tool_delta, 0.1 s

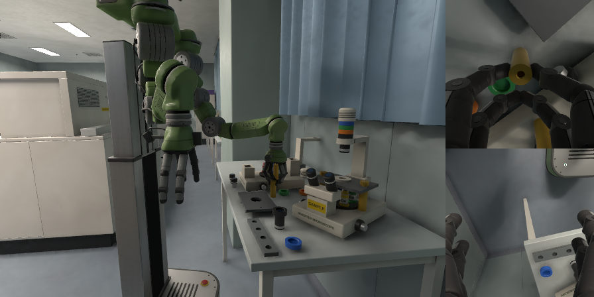R -104 189 552, 0 100 0, 14 0 99, 126, tips 18 -74 147, 18 74 147, -18 74 147, -18 -74 147. L 230 329 1003, 0 100 0, -78 0 63, 16, tips 19 16 146, 18 -16 145, -18 -4 146, -18 6 146. Base. Camera 1195, 0 17 99, 100 2 0

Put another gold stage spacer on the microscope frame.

R500500500 L500501494500500500485t500481491i500527486m500526484r500474484 B500500500
